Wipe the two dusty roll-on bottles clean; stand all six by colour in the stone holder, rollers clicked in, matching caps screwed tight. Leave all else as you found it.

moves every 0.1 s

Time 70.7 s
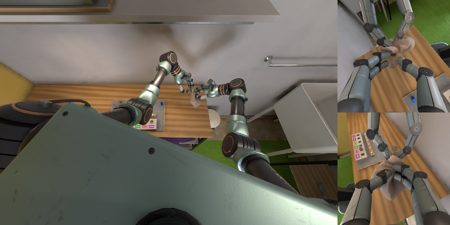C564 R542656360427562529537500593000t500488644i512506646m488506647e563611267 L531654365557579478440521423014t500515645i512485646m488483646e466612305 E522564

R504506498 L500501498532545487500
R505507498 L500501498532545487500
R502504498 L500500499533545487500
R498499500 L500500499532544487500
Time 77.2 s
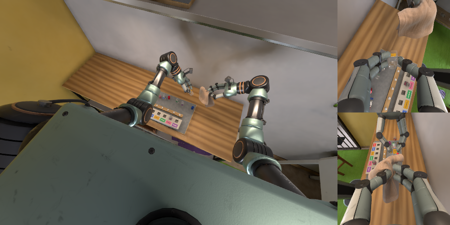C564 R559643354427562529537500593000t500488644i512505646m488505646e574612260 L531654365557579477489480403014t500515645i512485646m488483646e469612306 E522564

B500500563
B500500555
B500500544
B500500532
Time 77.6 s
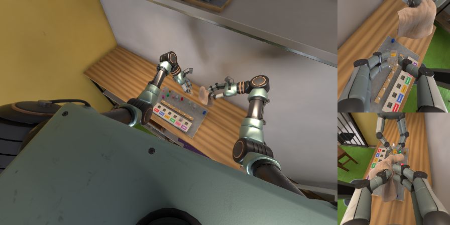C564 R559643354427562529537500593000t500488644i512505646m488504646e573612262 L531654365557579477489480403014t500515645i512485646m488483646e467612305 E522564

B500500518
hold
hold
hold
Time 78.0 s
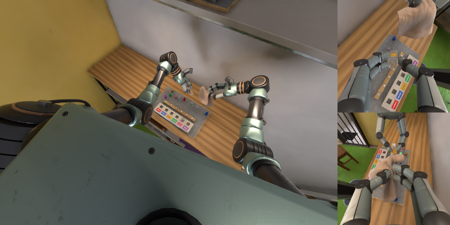C564 R559643354427562529537500593000t500488644i512505646m488504646e573612263 L531654365557579477489480403014t500515645i512485646m488483646e466612305 E522564

hold
hold
R503505491503496494500
R508511482506491487500
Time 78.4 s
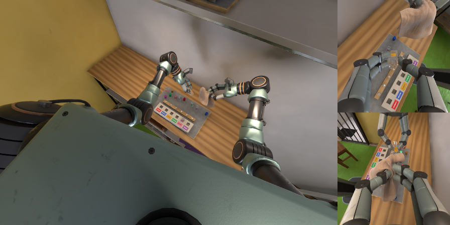C564 R560645351430565528534495594000t500488644i512505646m488504646e573613262 L531654365557579477489480403014t500515645i512485646m488483646e467612305 E522564

R514518472509484479500
R518522465510479474500
R520525460510475471500
R520526459508472471500
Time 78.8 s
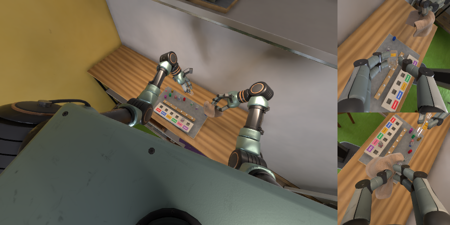C564 R569655337451585520497475597000t500489644i512505646m488504646e569619253 L531654365557579477489480403014t500515645i512485646m488483646e466612305 E522564

R520527459505470472500
R520528458503468472500
R520528459500468473500
R519531461498469475500
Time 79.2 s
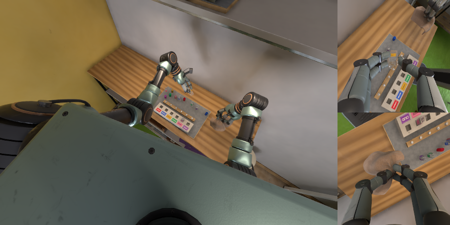C564 R579667319482598507446484582000t500489644i512505646m488503646e561624243 L531654365557579477489480403014t500515645i512485646m488483646e466612305 E522564

R516537467496473480500
R512544474496478485500
R507551485497487491500
R503554493499494496500
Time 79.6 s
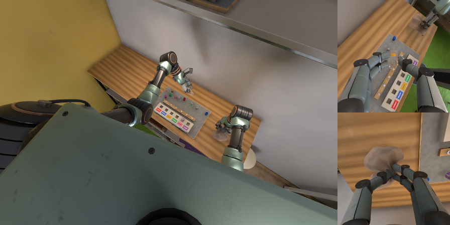C564 R584686310499600500424499565000t500489644i512505646m488503646e555626236 L531654365557579477489480403014t500515645i512485646m488483646e467612306 E522564

R501546499
R500540499
R500532500
R499529499
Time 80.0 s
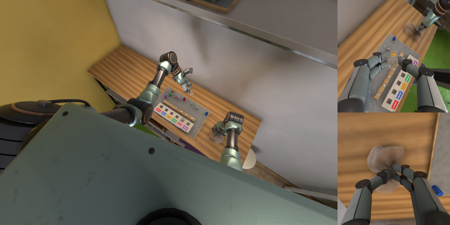C564 R584703310500600500424500565000t500489644i512505646m488503646e557626237 L531654365557579477489480403014t500515645i512485646m488483646e467612305 E522564

R499525499
R499522499
R500514499
hold
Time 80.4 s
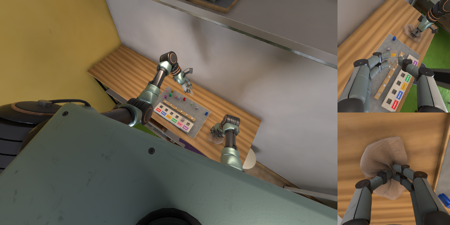C564 R584710310500600500424500565000t500489644i512505646m488503646e558625239 L531654365557579477489480403014t500515645i512485646m488483646e467612305 E522564

hold
hold
Rt500526484i500479488m500480487
Rt500513493i500493495m500494495
Rt500485502i500521502m500522502
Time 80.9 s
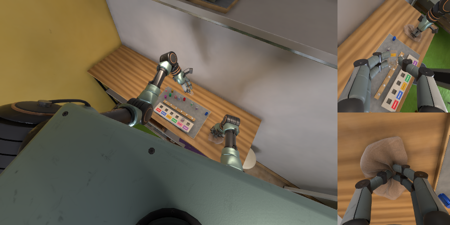C564 R584710310500600500424500565000t500489644i512506645m488505646e559625239 L531654365557579477489480403014t500515645i512485646m488483646e467612305 E522564

Rt500464502i500539502m500537502
Rt500460502i500543501m500543500
Rt500463498i500530499
Rt500474496i500513498m500516498
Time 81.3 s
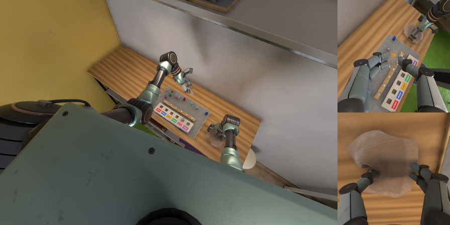C564 R584710310500600500424500565080t500449645i512547647m488546647e559625239 L531654365557579477489480403014t500515645i512485646m488483646e467612305 E522564

Rt500483496m500505499
Rt500491498
Rt500502501
Rt500511503
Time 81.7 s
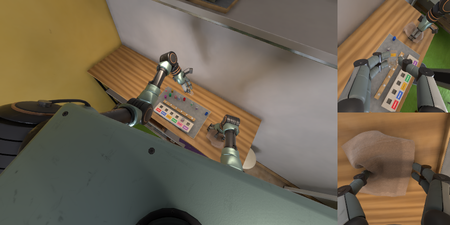C564 R584710309500600500424500565093t500438643i512548646m488548646e558625239 L531654365557579477489480403014t500515645i512485646m488483646e467612305 E522564

Rt500512503
R499500500t500509502
hold
Rt500503500
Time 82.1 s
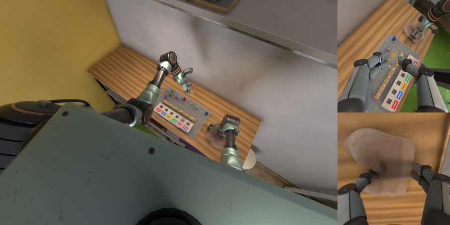C564 R584710310500600500424500565082t500449646i512548646m488548646e558625239 L531654365557579477489480403014t500515645i512485646m488483646e467612305 E522564

R500500499t500503500
hold
Rt500501500
R500500499
R500494499t500499500
R499486499
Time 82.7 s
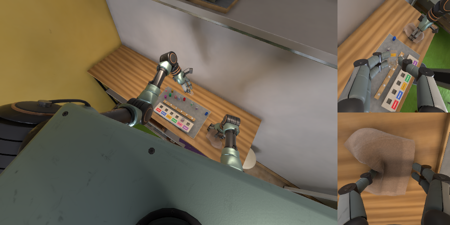C564 R584709309500600500424500565080t500452646i512548646m488548646e558625238 L531654365557579477489480403014t500515645i512485646m488483646e467612305 E522564

R499476499
R499467499
R500458500
R500454499
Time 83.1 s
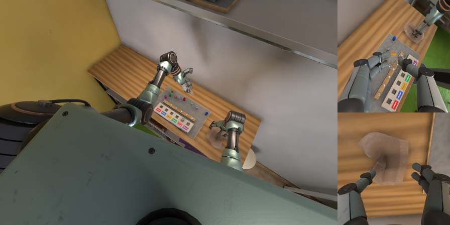C564 R584698310500600500424499565080t500451646i512548646m488548646e556626236 L531654365557579477489480403014t500515645i512485646m488483646e467612305 E522564

R500456499
R500459500
R500470499
R500479499
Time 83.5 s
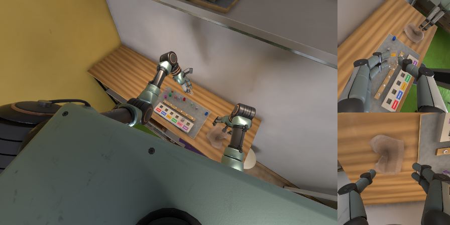C564 R584678310500600500424499565080t500451646i512548646m488548646e555626235 L531654365557579477489480403014t500515645i512485646m488483646e467612305 E522564

R500490499
hold
hold
R499501500
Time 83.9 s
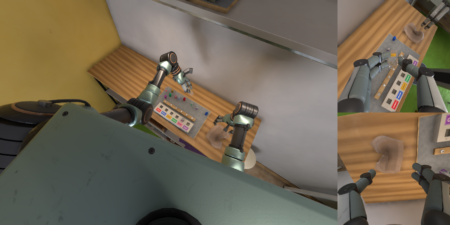C564 R584675309500600500424500565080t500451646i512548646m488548646e555626236 L531654365557579477489480403014t500515645i512485646m488483646e467612305 E522564

B500501494
B500502482
B500503469
B499503458
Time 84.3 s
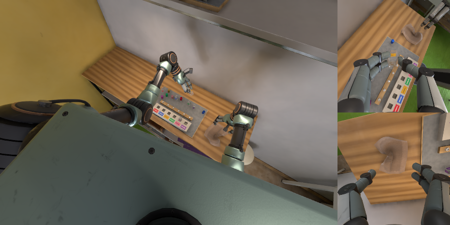C564 R584675310500600500424500565080t500451646i512548646m488548646e555626236 L531654365557579477489480403014t500515645i512485646m488483646e467612305 E522564

Lt500486494i500510496m500513495 B499504446
Li500509497m500513496 B500506438
B500507431
B499507426
